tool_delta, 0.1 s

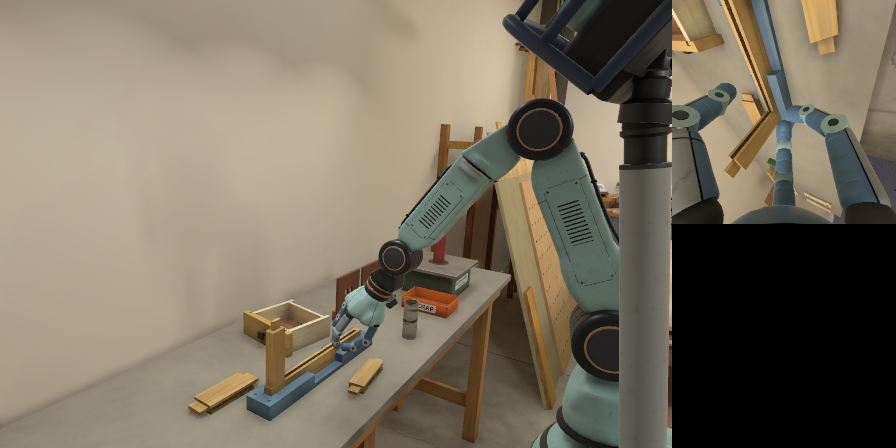R 28 471 934, -45 87 18, 17 29 -94, 42, tips 0 -63 147, 10 6 147, -10 6 147. Base. Camera 617, 1 21 98, 100 -3 0

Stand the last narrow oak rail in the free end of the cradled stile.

R519489497497508489501t500500500i500500500m500500500 B500500500
